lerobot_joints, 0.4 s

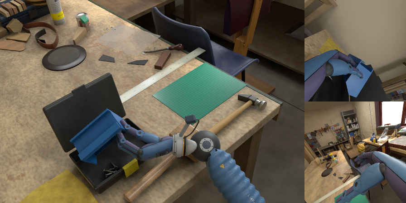R joints 70 26 -39 138 23 -116 121, 614 -50 481, 62 59 -52, 71 -71 3, 116, tips 15 -27 139, 23 111 142, 6 111 142, -11 112 137. L joints 7 9 3 119 -62 -53 161, 697 458 166, 96 18 23, 15 -98 16, 0, tips 15 -36 144, 19 -52 142, 5 -48 141, -10 -44 136. Torso joints 288. Camera 143 737 799, 61 -42 -67, -64 -76 -9
{"right_j1.pos": 70.2, "right_j2.pos": 25.9, "right_j3.pos": -39.1, "right_j4.pos": 138.1, "right_j5.pos": 22.9, "right_j6.pos": -115.5, "right_j7.pos": 120.8, "right_grip.pos": 100, "right_thumb_x.pos": 15.0, "right_thumb_y.pos": -27.1, "right_thumb_z.pos": 138.7, "right_index_x.pos": 23.0, "right_index_y.pos": 110.8, "right_index_z.pos": 142.2, "right_middle_x.pos": 6.0, "right_middle_y.pos": 111.0, "right_middle_z.pos": 142.1, "right_ring_x.pos": -10.5, "right_ring_y.pos": 111.6, "right_ring_z.pos": 137.4, "left_j1.pos": 6.7, "left_j2.pos": 8.6, "left_j3.pos": 3.1, "left_j4.pos": 119.0, "left_j5.pos": -61.5, "left_j6.pos": -52.5, "left_j7.pos": 160.9, "left_grip.pos": 0, "left_thumb_x.pos": 14.7, "left_thumb_y.pos": -36.2, "left_thumb_z.pos": 144.2, "left_index_x.pos": 18.7, "left_index_y.pos": -52.5, "left_index_z.pos": 141.8, "left_middle_x.pos": 5.5, "left_middle_y.pos": -48.0, "left_middle_z.pos": 140.7, "left_ring_x.pos": -10.3, "left_ring_y.pos": -43.7, "left_ring_z.pos": 135.8, "t1.pos": 288.3}

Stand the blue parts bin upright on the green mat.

{"right_j1.pos": 70.3, "right_j2.pos": 25.8, "right_j3.pos": -39.0, "right_j4.pos": 138.1, "right_j5.pos": 22.9, "right_j6.pos": -115.6, "right_j7.pos": 120.8, "right_grip.pos": 100, "right_thumb_x.pos": 15.0, "right_thumb_y.pos": -27.0, "right_thumb_z.pos": 138.7, "right_index_x.pos": 23.1, "right_index_y.pos": 110.7, "right_index_z.pos": 142.2, "right_middle_x.pos": 6.1, "right_middle_y.pos": 110.9, "right_middle_z.pos": 142.1, "right_ring_x.pos": -10.6, "right_ring_y.pos": 111.5, "right_ring_z.pos": 137.5, "left_j1.pos": 8.1, "left_j2.pos": 15.5, "left_j3.pos": 0.6, "left_j4.pos": 122.2, "left_j5.pos": -45.1, "left_j6.pos": -60.2, "left_j7.pos": 139.4, "left_grip.pos": 0, "left_thumb_x.pos": 11.5, "left_thumb_y.pos": -70.2, "left_thumb_z.pos": 136.1, "left_index_x.pos": 18.6, "left_index_y.pos": -28.2, "left_index_z.pos": 128.9, "left_middle_x.pos": 5.4, "left_middle_y.pos": -39.3, "left_middle_z.pos": 136.1, "left_ring_x.pos": -10.0, "left_ring_y.pos": -40.4, "left_ring_z.pos": 133.9, "t1.pos": 287.7}
